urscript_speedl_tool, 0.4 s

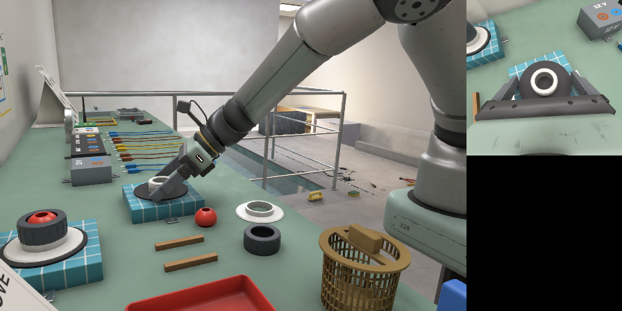R -144 237 638, -74 66 -10, -13 0 99, 108. Camera 283, 1 26 97, 100 -3 0

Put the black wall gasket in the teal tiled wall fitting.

speedl(in_tool([0.010, 0.002, -0.003, 0.00, 0.00, 0.00]), a=5)
rq_move(0)
